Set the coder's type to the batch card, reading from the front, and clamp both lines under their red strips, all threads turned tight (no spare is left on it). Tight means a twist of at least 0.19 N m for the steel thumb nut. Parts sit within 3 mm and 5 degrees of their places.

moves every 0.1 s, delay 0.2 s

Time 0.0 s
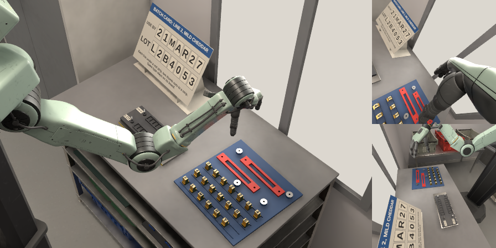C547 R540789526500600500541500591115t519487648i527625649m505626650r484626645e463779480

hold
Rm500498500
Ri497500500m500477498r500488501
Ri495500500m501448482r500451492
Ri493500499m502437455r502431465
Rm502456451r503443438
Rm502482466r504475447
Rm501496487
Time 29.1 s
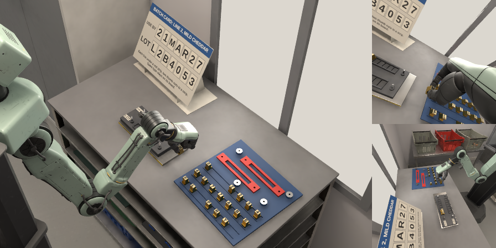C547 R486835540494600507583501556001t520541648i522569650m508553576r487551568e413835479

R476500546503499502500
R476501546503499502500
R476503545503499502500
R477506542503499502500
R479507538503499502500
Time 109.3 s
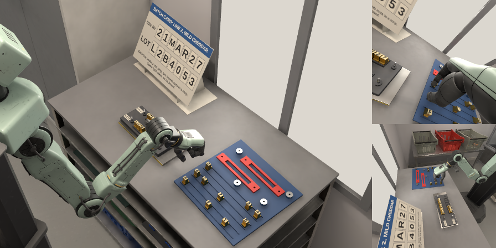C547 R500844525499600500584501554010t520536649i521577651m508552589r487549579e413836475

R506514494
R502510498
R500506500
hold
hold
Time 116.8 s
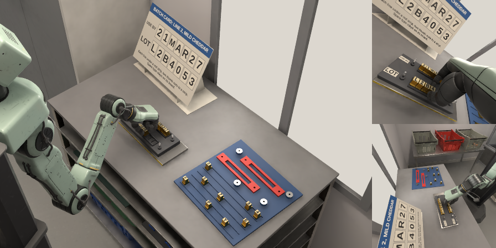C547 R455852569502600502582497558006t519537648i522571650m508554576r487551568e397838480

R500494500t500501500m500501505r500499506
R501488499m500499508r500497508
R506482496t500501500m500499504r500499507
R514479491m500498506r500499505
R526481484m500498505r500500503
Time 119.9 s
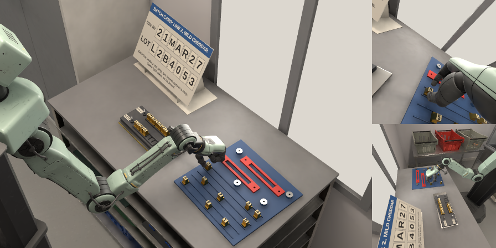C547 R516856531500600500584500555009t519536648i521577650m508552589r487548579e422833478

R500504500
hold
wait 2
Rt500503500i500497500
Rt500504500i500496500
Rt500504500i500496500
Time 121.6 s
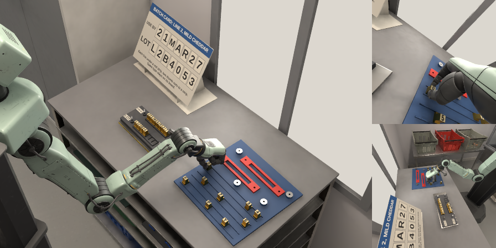C547 R516858531500600500584500554000t519542648i522570650m508552585r487549575e421833478

R494467503500499501500i501490497m500500496r500501497
R485462509501499501500m500500496r500501497
R473465515502499502500
R463474521503499503500m500501497r500501497
R456483524503499503500
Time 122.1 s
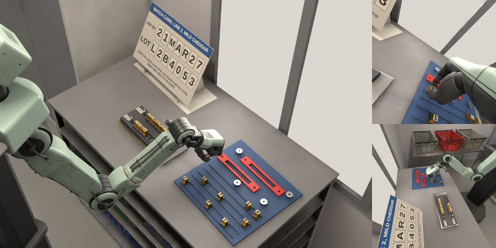C547 R511843534500600501583499555000t519542648i521570650m508552579r487550571e424832481

R453491525503499504500
R452497526503499504500m500501498r499501499
R452500527504499504500
R452502526504499504500
R454504525503499504500
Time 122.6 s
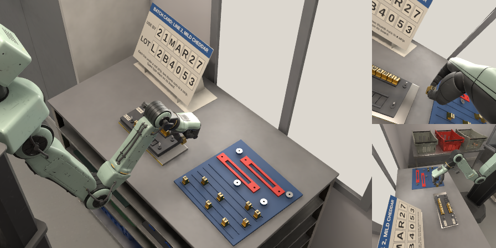C547 R484836550494599508582500557001t519542648i521570650m508554576r486551568e413834483

R456506524503498504500
R461508521503499503500
R469509517503499502500
R480511511502499502500
R490510506
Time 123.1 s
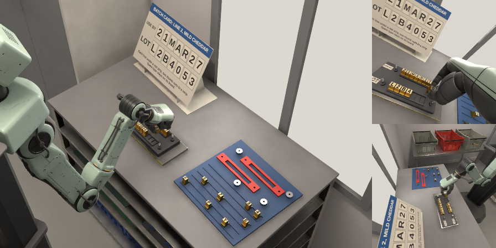C547 R463839561489599513582501558001t519542648i521570650m508554575r486551568e403837481

R496507502
hold
R500500500
R500500500
hold
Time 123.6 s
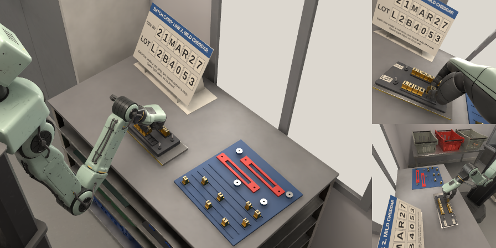C547 R459843564488598514581502558001t519542648i521570650m508554575r486551568e401837479

hold
R498506499501501499500
R497513499502501499500
R497515500
R499513501
R500509501
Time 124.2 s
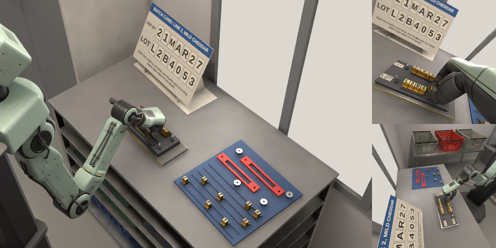C547 R458848564489598516582500558001t519542648i521570650m508554575r486551568e398838476

R500505500500500499500
R500502499499500499500
R500501499498500498500
R500501501496500496500
R498501503493500494500
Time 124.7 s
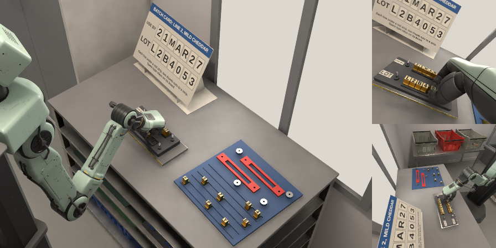C547 R458851564491599514582499558001t519542648i521570650m508554575r486551568e397838475

R497502504491500492500
R496503504492500493500
R497502502495500496500
hold
R500500500
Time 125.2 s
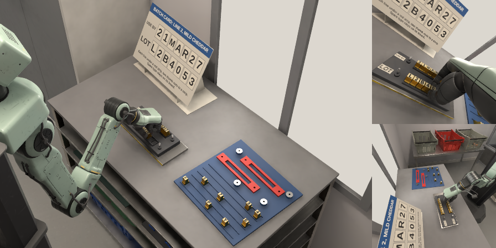C547 R457852565502600501582498558001t519542648i521570650m508554575r486551568e397838478

hold
hold
Rt501505499i501495499
R500499500t501500500i500499500
Rt500499500i500501500
hold
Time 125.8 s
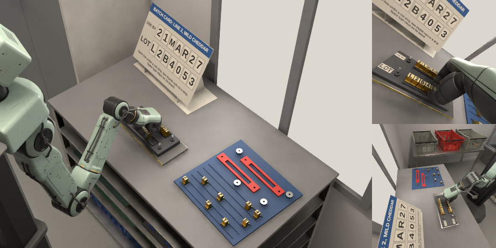C547 R457852565502600501582498558003t520540649i521571650m508554575r486551568e397838478

Rt500499500i500501500
Ri500501500
Rt500496500i499504500
Rt500497500
Rm500499503r500499503
R500499500m500499505r501498507
R500494500m500499509r501497508
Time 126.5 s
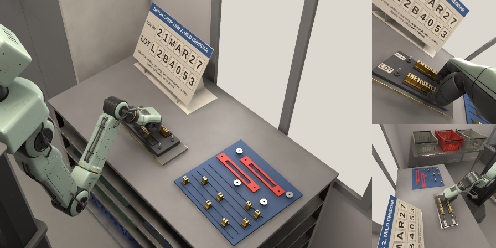C547 R457851565502600501582498558009t519537649i521575650m508553576r486551568e397838478

R501488499m500501506r500499507
R506481494m500500504r500500505
R513478487m499500503r500500503
R524481478500501500500i500501500
R532486470m500500503
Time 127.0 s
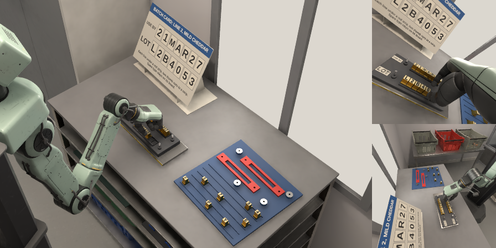C547 R460844562502600501582498558008t519536649i521576650m508552585r486549579e400837481

R536491466499501501500m500500503
R537495464
R537498464499502500500m500500502
R537500464
R537501464
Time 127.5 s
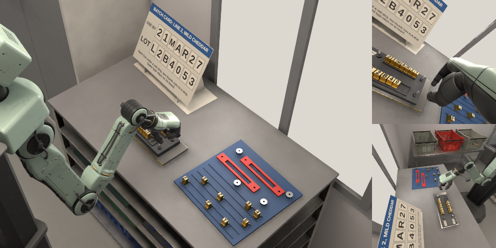C547 R481839541501600501583499556009t519536649i521577650m508552589r487548579e406837478

R537501465499501500500
R537504465499502500500
R537507465
R534510468
R530514471500501500500
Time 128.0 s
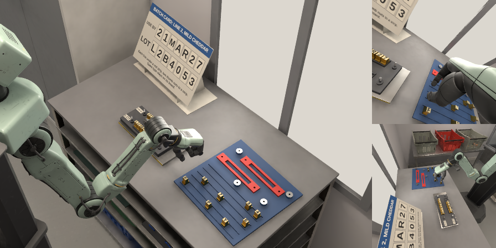C547 R502842522500600501584500554009t519536649i521577650m508552590r487548579e414836475

R522518478
R514519486499501499500
R507515493499501499500
R502510498
R500505500
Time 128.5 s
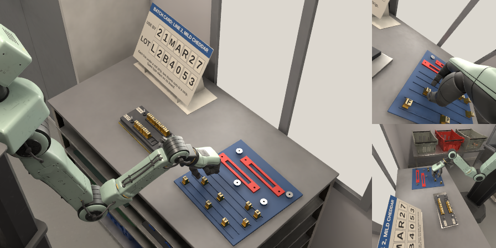C547 R511850513500600500585500553009t519536649i521577650m508552590r487548579e416835471

hold
hold
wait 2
R502503502
R504507504500499500500
R504512503500498500500
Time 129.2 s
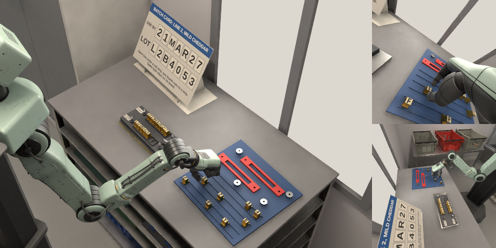C547 R511851513500600500585500553009t519536649i521577650m508552590r487548579e416836471

R503514502
R501512501
R500508500
hold
R500501500
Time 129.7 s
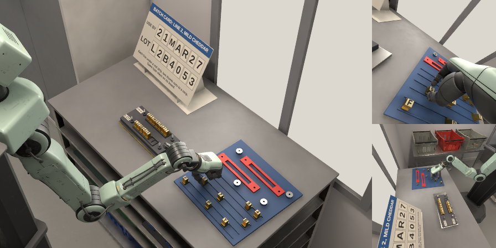C547 R512858514500600500584500555009t519536649i521577650m508552590r487548579e415836471

hold
hold
Rt500504500i500496500
Rt500505500i500494500
Rt500505500i501494500
Rt500505500i501494500
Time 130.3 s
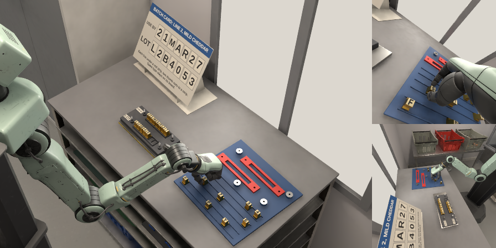C547 R512858514500600500584500555003t519540649i521572651m508552590r487548579e414836471

Rt500499500
Rt501504498i501495498m500500499
Rt501509497i501492497m500500496r500501497
Rt501514496i501490496r500500496
R500496500m500500496
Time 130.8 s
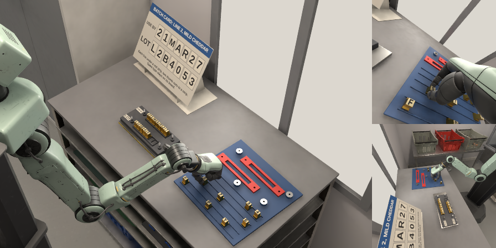C547 R512858514500600500584500555001t520541648i522569650m508552587r487549577e414836471

R500491500m500500496r500500497
R499482501i502489497m500500496r500500497
R497470503t502511497i502489496m500500496r500500497
R490465509501500501500m500500496r500501497
R481466516502499502500
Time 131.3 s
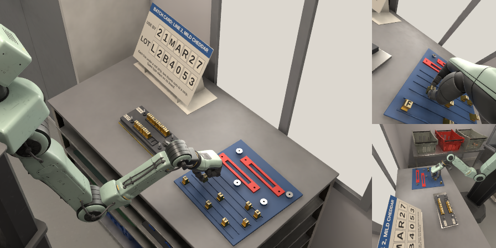C547 R512850515500600500584500555000t519542648i522570650m508553582r487549573e417835472

R474472523502499502500m500500497r500501497
R468481529502499503500
R464489532503499503500m500501497r500501497
R463494533503499503500
R463497533504499504500
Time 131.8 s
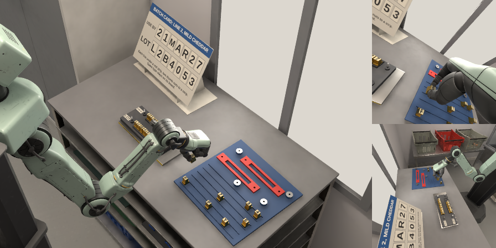C547 R495837530497600505583500556001t520542648i522570650m508553576r486551568e416835476

R463499533504498504500
R463501533503498503500
R463503533503499503500
R464504531504499503500
R466506529504499503500
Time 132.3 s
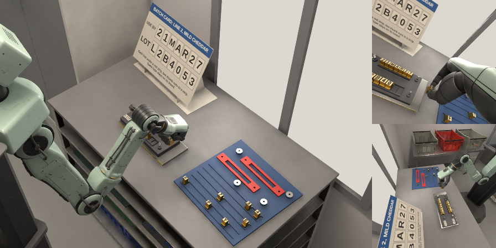C547 R476837547492599510582501557001t520542648i522570650m508554576r486551567e408836479

R472508525503499503500
R479510519502499502500
R486510512
R493508506501500501500
R497506502
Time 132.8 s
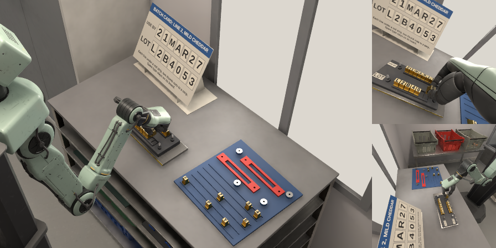C547 R462842560488598514581502559001t520542648i522570650m508554576r486551567e402837479

hold
R500500500501500500500
hold
R500500500
hold
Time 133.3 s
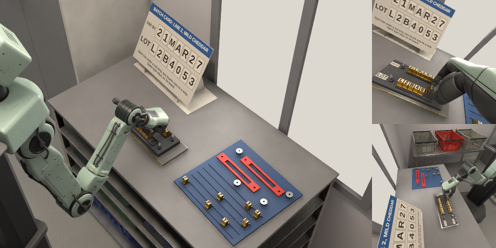C547 R462843560488598515581501559001t520542648i522570650m508554576r486551567e401838478

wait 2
R499506500500500499500
R498513500500500498500
R498515500500500498500
R499513500
R500509500
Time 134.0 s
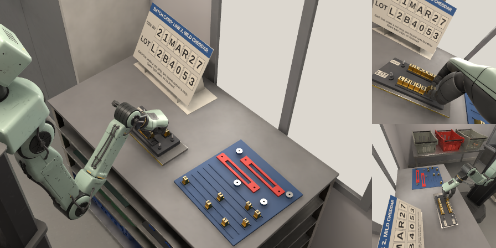C547 R461848560490598515581500559001t520542648i522570650m508554576r486551567e399838475

R500505500
R500503499
R501501499498500498500
R500501501495500496500
R498501503493500494500
